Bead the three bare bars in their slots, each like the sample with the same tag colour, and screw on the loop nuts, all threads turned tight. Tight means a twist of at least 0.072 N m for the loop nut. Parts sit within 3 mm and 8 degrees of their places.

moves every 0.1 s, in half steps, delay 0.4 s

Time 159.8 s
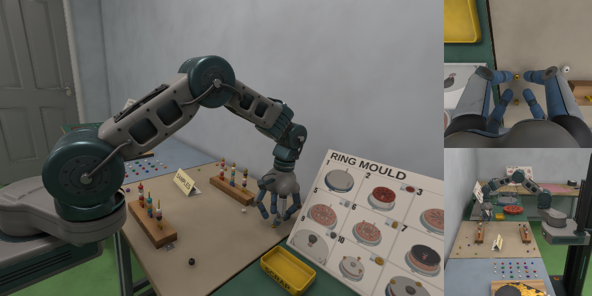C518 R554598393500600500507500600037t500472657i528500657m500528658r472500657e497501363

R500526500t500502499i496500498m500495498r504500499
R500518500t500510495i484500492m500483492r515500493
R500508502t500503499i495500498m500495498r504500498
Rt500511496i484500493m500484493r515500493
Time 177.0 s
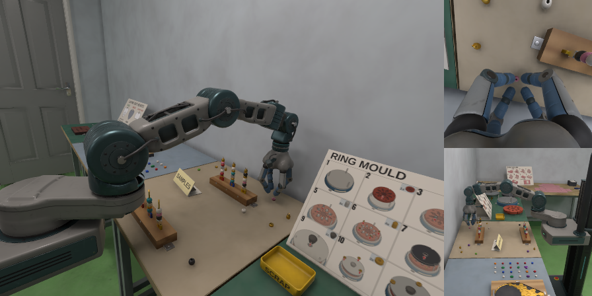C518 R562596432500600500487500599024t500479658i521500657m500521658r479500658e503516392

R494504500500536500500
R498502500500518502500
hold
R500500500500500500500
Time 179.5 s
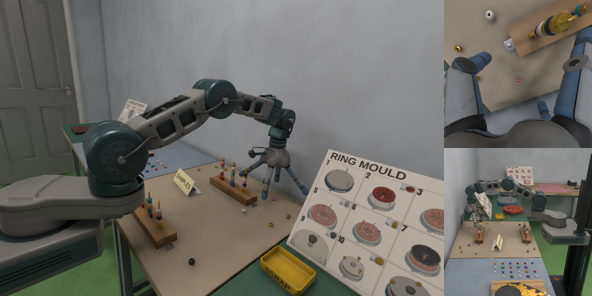C518 R559592432500600500549500587135t500423658i624500638m500577658r376500638e501511391

R508492504t500511500m500489500
R508502504t500512500m500489500
R506512502t500512496m500488499
R506518502t500512486m500488493
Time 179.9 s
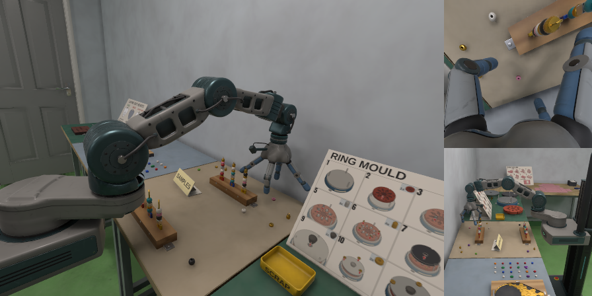C518 R559588432500600500549500587108t500437658i624500638m500564658r376500638e501510391

R506518502t500511479m500488484
R504518502t500512475m500488475
R504518502t500511482m500488475
R504518502t500511490m500489483
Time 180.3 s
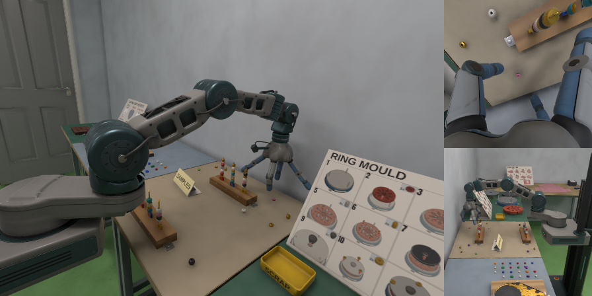C518 R561588432500600500549500587081t500452657i624500638m500552658r376500638e502512393

R504518502t500510497m500489492
R504518500t500505499m500490497
R504518500t500505500m500494499
R504518500m500495500
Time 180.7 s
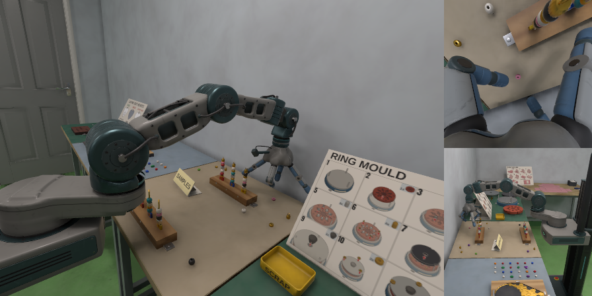C518 R562592433500600500549500587049t500468631i624500638m500536636r376500638e503515394

R504518502t500503498i499500501m500497497r501500501
R502518502t500501500i499500500m500498500r501500500
R502518502r500500499
R500516500r499500499
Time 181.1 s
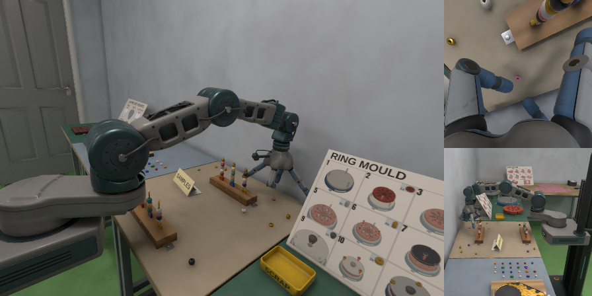C518 R563596433500600500549500587029t500476627i624500638m500524627r376500638e504517394

R500512500i501500499
R500506500i500500501
Ri501500500
hold
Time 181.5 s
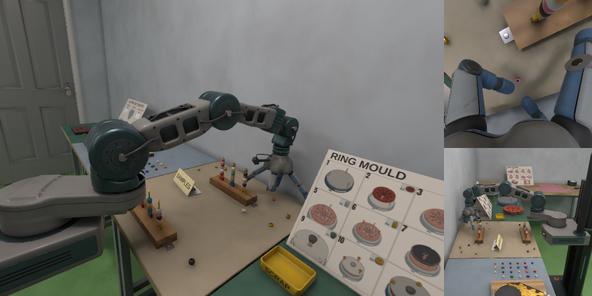C518 R563601433500600500549500587024t500479627i623500638m500522627r377500638e504520395

R500500500
hold
hold
R502520500
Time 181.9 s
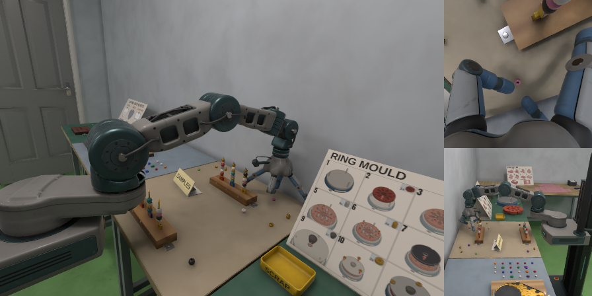C518 R564602433500600500549500587024t500479627i624500638m500522627r375500637e504520395

R502540502
R502548502
R502540500
R502526500
R500516500i501500499r501500501
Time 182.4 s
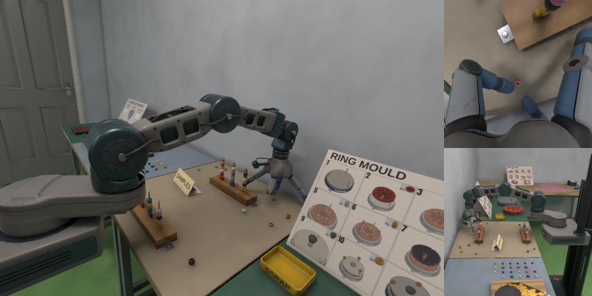C518 R564605433500600500549500587024t500479627i624500638m500522627r375500638e505521395

Rr502500502
Ri499500501r503500503
Ri497500503r504500504
Rr504500504
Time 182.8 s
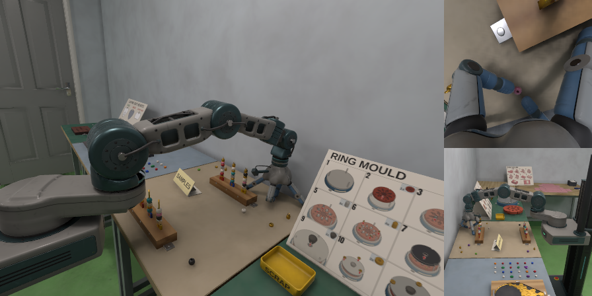C518 R564611434500600500549500587024t500479627i626500636m500522627r374500636e506526396

Rt500505500i495500505m500495500
Ri496500504r503500503
Rt500505500m500495500
Rt500505500m500495500
Rt500505500m500495500
Rt500505500m500495500
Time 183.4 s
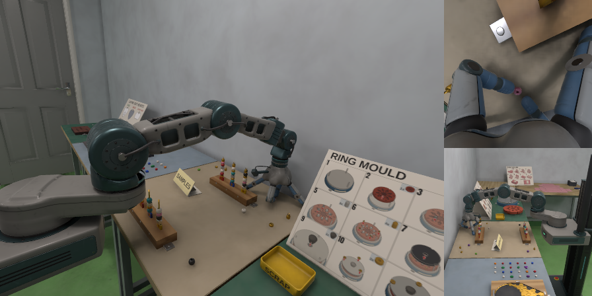C518 R564611434501600500549499587022t500480627i628500634m500521627r373500635e506525396

Rt500505500m500495500
Rt500500499m500499499
Rt500501498i495500505m500497497r504500504
Rt500502496i493500507m500495495r507500507
